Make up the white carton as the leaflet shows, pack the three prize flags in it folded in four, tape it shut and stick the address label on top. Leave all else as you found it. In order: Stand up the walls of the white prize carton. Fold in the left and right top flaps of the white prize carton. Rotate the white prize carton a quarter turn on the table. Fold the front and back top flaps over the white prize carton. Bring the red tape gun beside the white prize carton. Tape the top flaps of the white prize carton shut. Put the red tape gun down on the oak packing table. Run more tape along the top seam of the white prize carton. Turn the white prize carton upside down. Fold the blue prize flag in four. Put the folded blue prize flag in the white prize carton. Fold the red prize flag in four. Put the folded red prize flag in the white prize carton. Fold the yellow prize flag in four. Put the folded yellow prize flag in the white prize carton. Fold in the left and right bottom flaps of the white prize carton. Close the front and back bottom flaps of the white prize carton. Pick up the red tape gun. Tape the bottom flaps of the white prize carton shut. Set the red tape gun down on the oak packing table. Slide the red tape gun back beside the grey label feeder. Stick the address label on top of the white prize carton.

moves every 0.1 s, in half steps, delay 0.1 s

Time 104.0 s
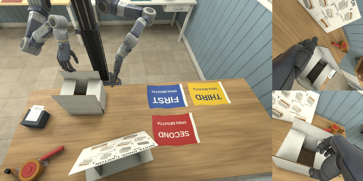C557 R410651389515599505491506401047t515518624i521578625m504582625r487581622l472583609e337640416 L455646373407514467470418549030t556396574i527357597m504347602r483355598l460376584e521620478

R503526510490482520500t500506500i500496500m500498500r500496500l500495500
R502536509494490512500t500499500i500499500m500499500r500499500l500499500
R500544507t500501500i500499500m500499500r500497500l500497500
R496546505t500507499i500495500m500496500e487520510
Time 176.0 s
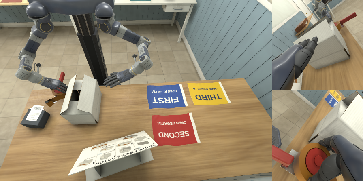C557 R362708382500600500600500507096t514487623i521606624m504604626r488599622l472600604e295680437 L475682380472596492591529530030t556396574i527357597m504347602r483355597l460376584e516663462

R497454487506504495500
R497464482511510492500t501540504i499475505r501496500
R497474480515514486500
R499482478516516485500
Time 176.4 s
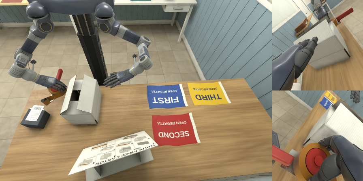C557 R362698379504600504600496503096t514487623i521606624m504604626r488599622l472600604e294676432 L475682380472596492591529530030t556396574i527357597m504347602r483355597l460376584e516663462

R497486477518518484500r500498500
R497486477518516484500
R497486477517516487500
R496486478517516487500r501499500
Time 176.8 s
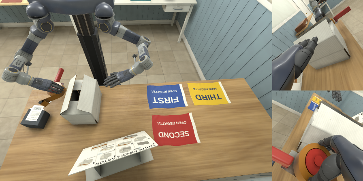C557 R362695374517597516598484489096t514486622i521605624m504603626r488599621l472600604e296676430 L475682380472596492591529530030t556396574i527357597m504347602r483355597l460376584e516663462

R496486478518518484500
R497486480518518484500
R497486480516516485500e502496493
R497486480516516485500e502496493
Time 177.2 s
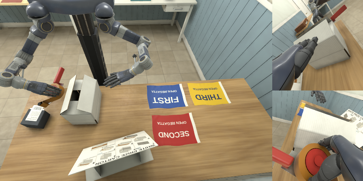C557 R362693369531591527593476473096t514486622i521605624m504603626r488600621l472600604e297677429 L475682380472596492591529530030t556396574i527357597m504347602r483355597l460376584e516663462

R497486480516516485500e505500494
R497488480518516484500t503541505m501487501r500498501e507502492
R497488480519518485500
R497488480517518487500
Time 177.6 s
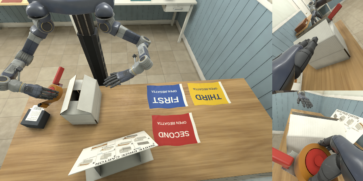C557 R362690364545583533586470459096t513486622i521605625m504603626r488600621l472600604e298677427 L475682380472596492591529530030t556396574i527357597m504347602r483355597l460376584e516663462

R497488480516516485500t504541505i498476504r500495501
R495488481518516484500
R495488481518516484500
R498490481518516484500
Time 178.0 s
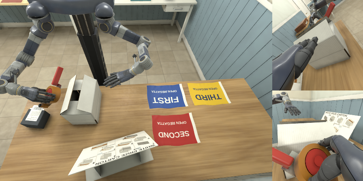C557 R362688360559572537576467443096t514486622i521604625m504603626r487599622l472600604e300678427 L475682380472596492591529530030t556396574i527357597m504347602r483355597l460376584e516663462

R498490481518518484500
R497490482516518485500
R497490482516516485500
R498490484518516484500
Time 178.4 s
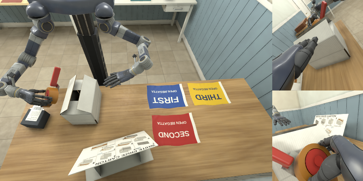C557 R362686355572559537563467430096t514486622i520604625m504603626r487599622l472600604e301680428 L475682380472596492591529530030t556396574i527357597m504347602r483355597l460376584e516663462

R498490484518516484500
R498490484518516484500
R498490484519518485500
R499490486519518485500e502506509
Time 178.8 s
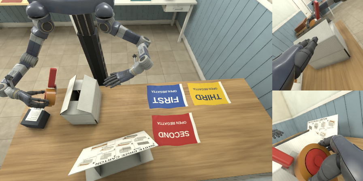C557 R362683350583544535550471419096t514486622i520604625m504603626r487599622l472600604e303683429 L475682380472596492591529530030t556396574i527357597m504347602r483355597l460376584e516663462

R498490484518516484500e500506507
R499490486518516484500
R499490486518516484500
R499490486516516485500
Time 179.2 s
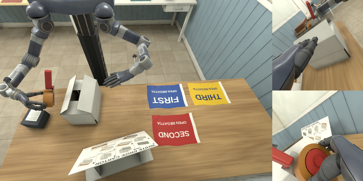C557 R362681346591529529536478409096t514486622i520604625m504603626r487599622l472600604e304685431 L475682380472596492591529530030t556396574i527357597m504347602r483355597l460376584e516663462

R499492486516518485500
R500492487518518484500
R500490487518516484500
R500490487518516484500
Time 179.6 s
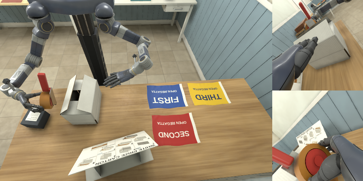C557 R363679342597515519521487403096t514486622i520604625m504603626r487599622l472600604e306688434 L475682380472596492591529530030t556396574i527357597m504347602r483355597l460376584e516663462

R500490487518516484500
R502490489516516485500
R501492494510510490500
hold
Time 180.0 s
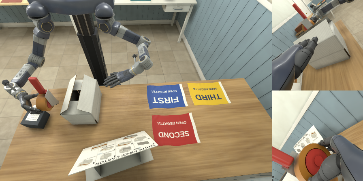C557 R363677338600501508508499400096t514486622i520604625m504603626r487599622l472600604e308691437 L475682380472596492591529530030t556396574i527357597m504347602r483355597l460376584e516663462

hold
R500496503
R500486503e496484498 L500488503e500488497
R500470503e496468498 L500472503e500472497
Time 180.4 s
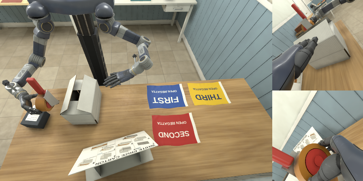C557 R363677338600500507507500400096t514486622i520604625m504603626r487599622l472600604e309691438 L475682380472596492591529530030t556396574i527357597m504347602r483355597l460376584e516663462

R500456503e498458497 L500458503e500460497
R500450503e499456496 L498450504e501456494
R498448504t505541505i499477504e499456496 L498450504e501456494
R500454503e500458497 L500456503e499458496
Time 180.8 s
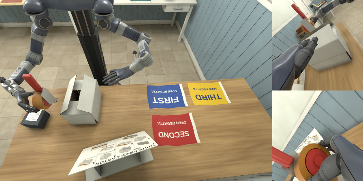C557 R363668338600500507507500400096t514486622i520604625m504603626r487599622l472600604e308683437 L475674380472596492591529530030t556396574i527357597m504347602r483355597l460376584e516655462

R500468503e503460498 L500470503e499464498
R500486503e504478499 L498488501
hold
L500498503
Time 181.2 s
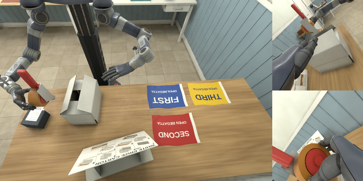C557 R363662338600500507507500400096t515486622i520604625m504603626r487599622l472600604e308676438 L475667380472596492591529530030t556396574i527357597m504347602r483355597l460376584e516648462

hold
Rt502541505
L497498502
L481502502
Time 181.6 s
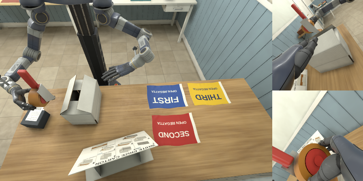C557 R363662338600500507507500400096t515486622i520604625m504603626r487599622l472600604e308676438 L475667380472596492591529530030t556396574i527357597m504347602r483355597l460376584e516648462

L466506501498500501500
L458508502498502504500
L458510502
L458510502e494510495
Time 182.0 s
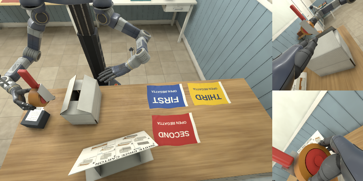C557 R363662338600500507507500400096t514486622i520604625m504603626r487599622l472600604e308676438 L468669379471595491591531529030t556396574i527357597m504347602r483355597l460376584e515650461

L458508502500500503500e495508494
L460508503498502504500e492512493
L460508503e491512492
L458508502e491512492
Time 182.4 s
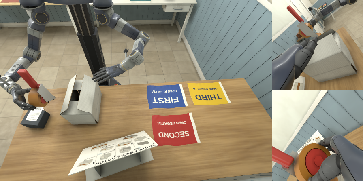C557 R363662338600500507507500400096t514486622i520604625m504603626r487599622l472600604e308676438 L459671379469595491590532528030t556396574i527357597m504347602r483355597l460376584e513653460

L458508502498500504500e491512492
L460508500
L458510502498502501500
L460510503498502501500
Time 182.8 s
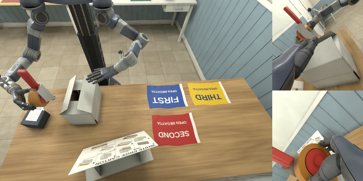C557 R363662338600500507507500400096t514486622i520604625m504603626r487599622l472600604e308676438 L450674379467594490590534528030t556396574i527357597m504347602r483355597l460376584e511656459

L461508502498500504500
L460508500
L458508502500502503500
L460508503e492506486
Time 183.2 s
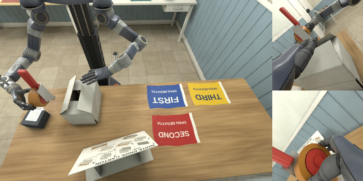C557 R363662338600500507507500400096t514486622i520604625m504603626r487599622l472600604e308676438 L441676379466593490589536527030t556396574i527357597m504347602r483355597l460376584e509659457

L460508500497500502500e493506488
L460510500497500502500e490508487
L461510502498502504500
L461510502
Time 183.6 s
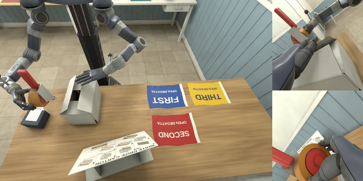C557 R363662338600500507507500400096t514486622i520604625m504603626r487599622l472600604e308676438 L431678378464593490589538526030t556396574i527357597m504347602r483355597l460376584e507660454

L463514501
L467522503498500501500
L474530502
L481534502
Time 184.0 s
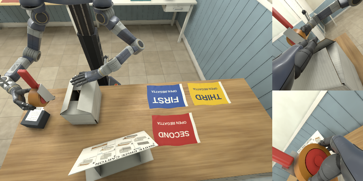C557 R363662338600500507507500400096t514486622i520604625m504603626r487599622l472600604e308676438 L424683378463592489589539525030t556396574i527357597m504347602r483355597l460376584e504664452

L488538501e488512501
L494540502e491512504
L500542503t498499501i500499499e489514508
L502544503
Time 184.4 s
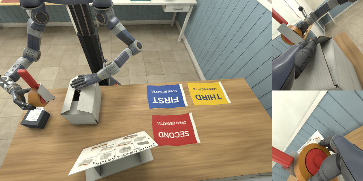C557 R363662338600500507507500400096t514486622i520604625m504603626r487599622l472600604e308676438 L421691378462592489588540525029t555396573i527356597m504347602r483354596l460376584e501667453

L504542502t499500502i500501500r499501501
L504528502t501501502i500502501r499502502
Lt499501502i500501500
L500506503i500500501l500501502
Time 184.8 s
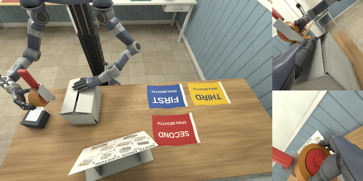C557 R363662338600500507507500400096t514486622i520604625m504603626r487599622l472600604e308676438 L422697378461591489588540525028t555395573i526357597m504347602r482354596l460376584e498670456

L500506503t501502503i500500501r500502503
Rt504540505m501486501 Lr500503503
L500510503i500499499l500501500
L500514503i500500499
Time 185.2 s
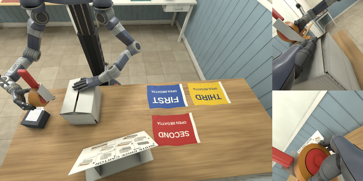C557 R363662338600500507507500400096t514486622i520604625m503603626r487599622l472600604e308676438 L421697378461591489588541525029t555396574i526357597m504347602r482355597l460376585e498670456

L500516503t502502502l500501501
L500516503i500501500r500503504l500502502
L500516503t502502502i500500501
L501516502i500500501
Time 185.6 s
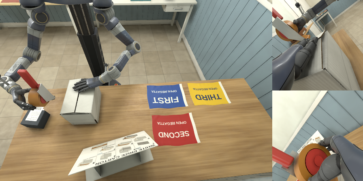C557 R363662338600500507507500400096t515486622i520604625m503603626r487599622l472600604e308676438 L421699378461591489588541525030t556396575i527356596m504346601r482354596l460377585e497671456

Li500501502l500502502
Li500501501l500502502
Li500501501m500501502l500502502
Lt501501500i500501500r500504504
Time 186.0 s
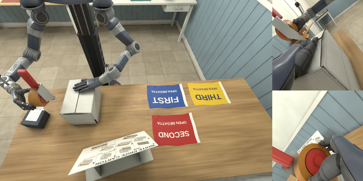C557 R363662338600500507507500400096t515486622i520604625m503603626r487599622l472600604e308676438 L421700378461591488588541525031t556397575i527356597m505346601r483355597l460378586e497672457

Li500501501
L501506504i500500499l500501502
L501508504m500502502r499503503
L500512503t497499500i501500499
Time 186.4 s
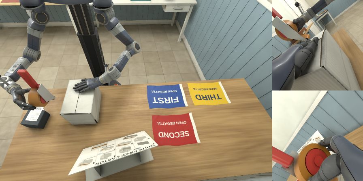C557 R363662338600500507507500400096t515486622i520604625m503603626r487599622l472600604e308676438 L421700378461591488588541525031t557398575i526357597m504346602r483356598l460378586e497672457

L500516503t497498499i501500498m500502501l500499500
L500516503i501500498m500500499
L501514502t500500499i501500498m500500499l500500499
Lt499500500i501499497m500501501r500502503l500502501
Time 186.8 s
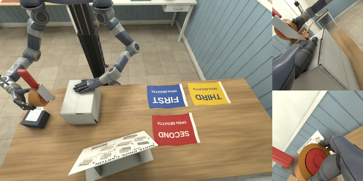C557 R363662338600500507507500400096t515486622i520604625m503603626r487599622l472600604e308676438 L421702378460591488588541525029t555396574i526357597m504346601r482356598l460377585e496672457

Lt501501501i501498496m500500501l500501500
Lt504501501i501499496r500502503l500501501
Lt503501501i501497494m500502502r500502502l500501502
L501508504t501501501i501497494m500502502r500503503l500501502 B501500500
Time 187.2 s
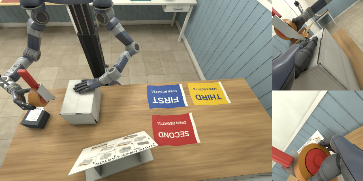C557 R363662338600500507507500400096t515486622i520604625m503603626r487599622l472600604e308676438 L421702378460591488588541525031t557396573i527355595m504345600r482355597l460377584e496672457

L500506510t498500502i500500501r500503503 B503500500
Rt502540505 L499506516m500503503l500501501 B506500500
L500506520m500503504 B509500500
R500498500 L500506523t500501501i499502503e508496511 B511500500
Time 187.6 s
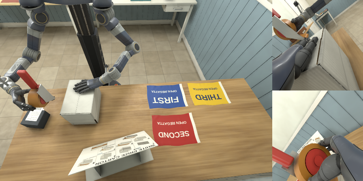C557 R363662336600500507507500400096t514486622i520604625m503603626r487599622l472600604e308676436 L421702378461591488588541525031t556396574i527355594m504346600r482355597l460377585e496673457

L501508527r501503503 B512500500
L500506530t499500501m501504504 B513500500
L499506531 B514500500
L499508531 B514500500
